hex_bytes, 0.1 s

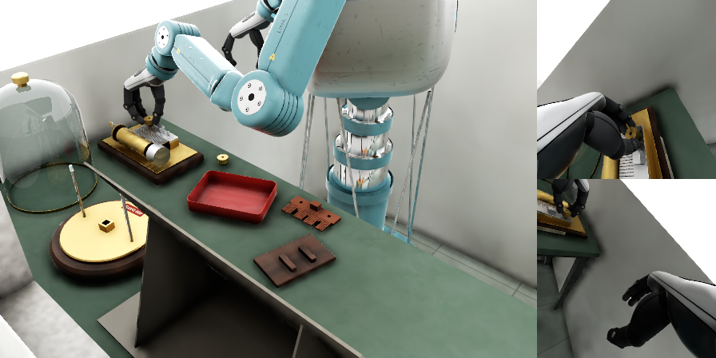R -65 523 1275, 0 100 0, -98 0 22, 55, tips 15 12 124, 21 82 126, 4 82 125. L -274 546 1027, 0 100 -1, 94 0 -33, 15, tips 15 -30 124, 24 -62 125, 7 -60 125. Base. Camera 617, -1 57 82, 100 1 0

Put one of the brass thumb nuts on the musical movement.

8008008008008008006CB8008008008008008008008008008068008007FC7FEA7AFEB800800800800800800800800800800800800
